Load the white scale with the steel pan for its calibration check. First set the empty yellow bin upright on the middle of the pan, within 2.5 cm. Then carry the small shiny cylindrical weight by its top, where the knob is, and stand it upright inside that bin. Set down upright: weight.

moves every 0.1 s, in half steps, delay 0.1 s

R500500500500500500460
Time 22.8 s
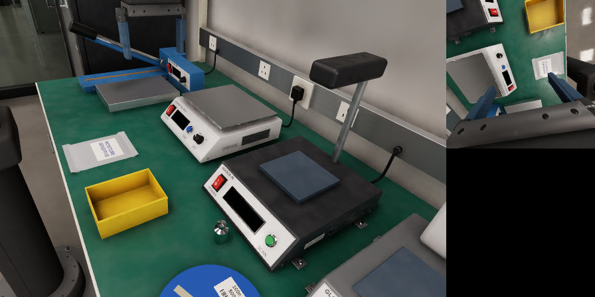C534 R467550409500600500416500446110

R497504493500500500460
R493512479500500500460
R485522458
R475534437
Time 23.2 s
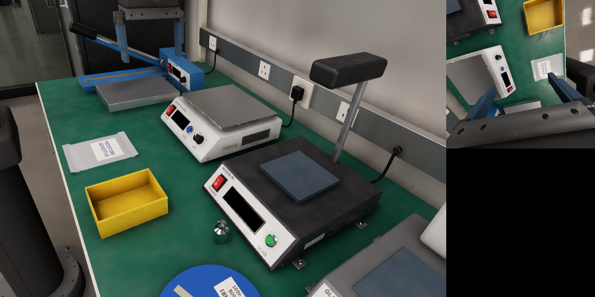C534 R465553404500600500416500446091

R470540421500500500460
R466546412500500500466
R466548412
R468548411
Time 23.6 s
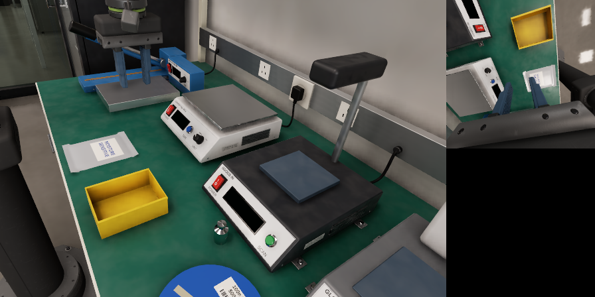C534 R458563386500600501416501446036

R467552409
R466554412
R468556416
R469562418
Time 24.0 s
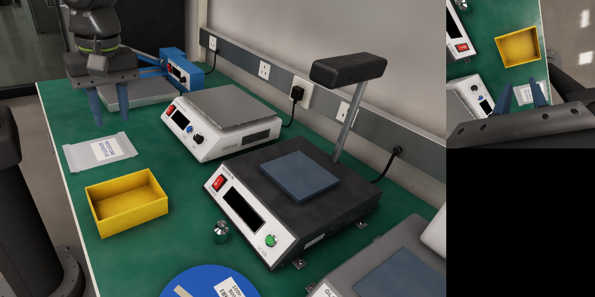C534 R450575367500600501416501446036

R472570425
R474576435
R481574449
R486570465
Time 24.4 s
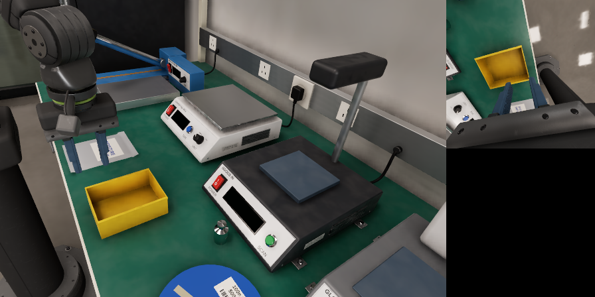C534 R445591352500600501416500446036

R493554481
R497536493
R499522498
hold
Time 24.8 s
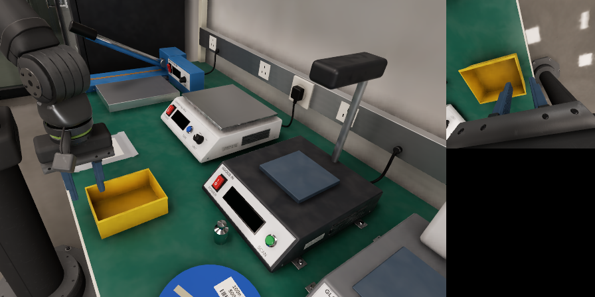C534 R443600349500600500416500446036

hold
R500500500
R500512500
R498524501
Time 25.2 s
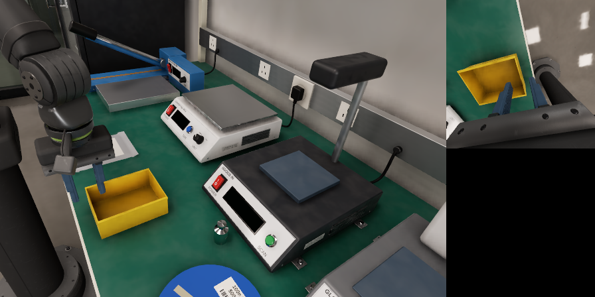C534 R444601349500600500416500446036

R498538501
R500546500
R500544500
R500536500
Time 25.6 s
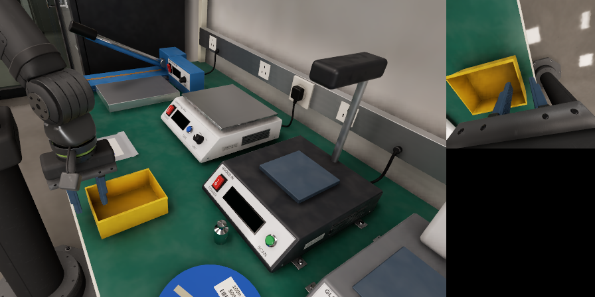C534 R443610349500600500416500446036

R500524500
R500516500
hold
hold
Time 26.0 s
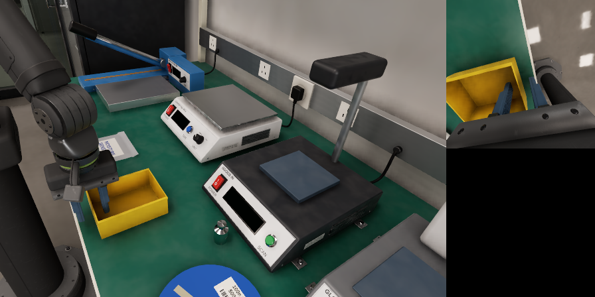C534 R443614349500600500416500446036

R500500500500500500464
hold
hold
hold
hold
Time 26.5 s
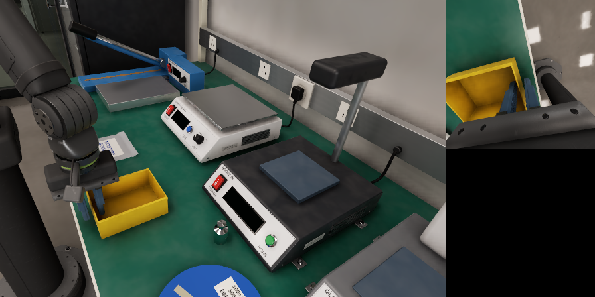C534 R443614349500600500416500446002

hold
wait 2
R500484500
R501464502
R501438502
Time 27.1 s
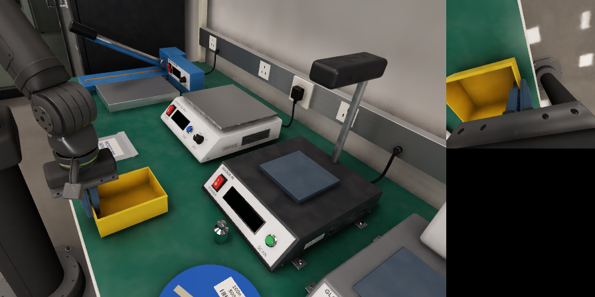C534 R444610350500600500416500446002

R502416504
R509404516
R520408533
R532422556
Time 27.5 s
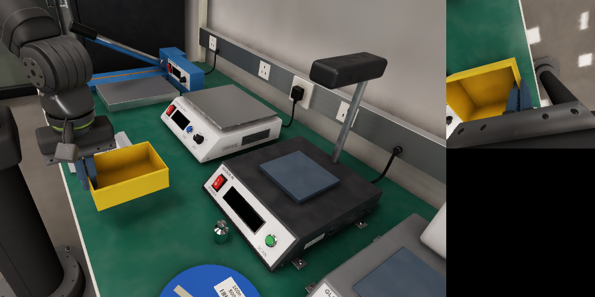C534 R446591353500600500416500446002

R543440575
R547464584
R553478590
R553492590
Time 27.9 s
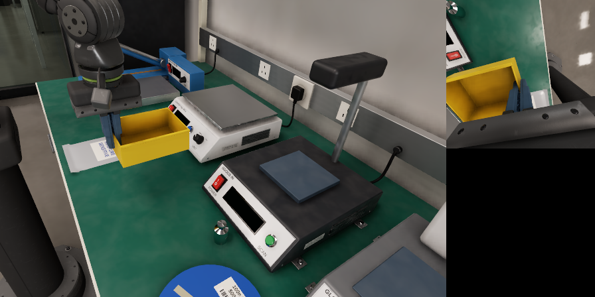C534 R456582371500600500416499446002

R555498596
R553500592
R554500594
R554500594
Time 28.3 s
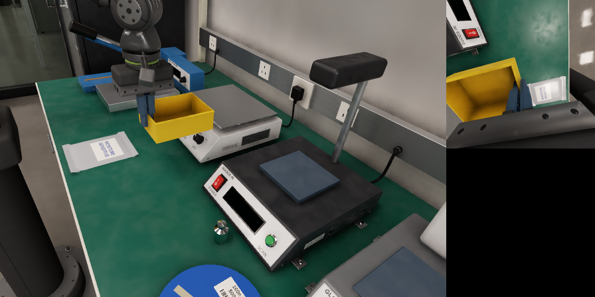C534 R468581392500600500416499446002

R554502594
R554500594
R553500592
R553500590
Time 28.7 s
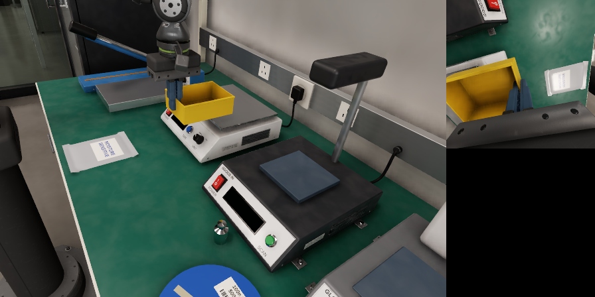C534 R480581412500600500416499446002

R554502594
R553504590
R552508588
R544514577
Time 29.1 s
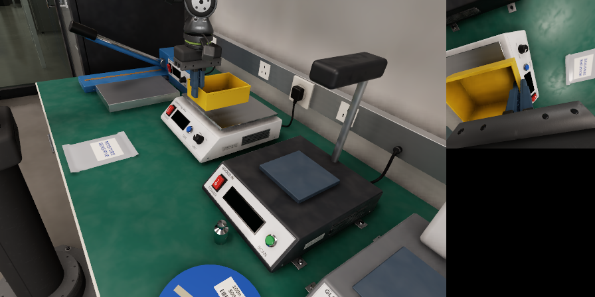C534 R492582432499600500416499446002

R535518561
R522518538
R513518523
R505512506
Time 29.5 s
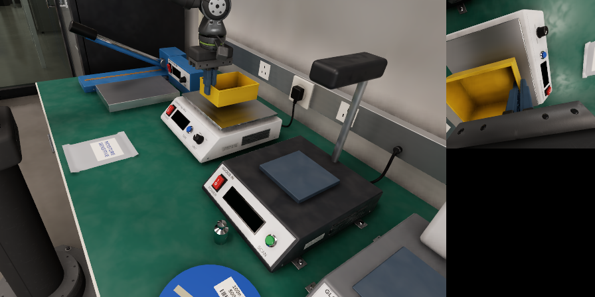C534 R497586442500600500416500446002

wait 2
R500498500
R500500500
R500504500
R500510500
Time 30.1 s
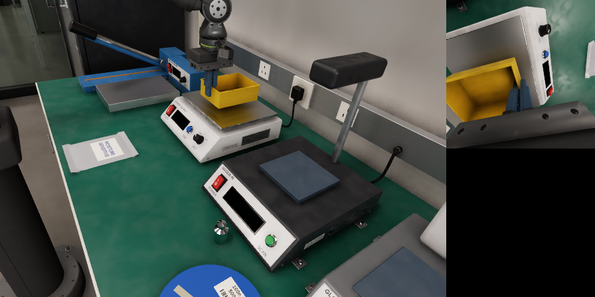C534 R497587442500600500416500446002

R500514500
R500516500
R500514500
R500510500
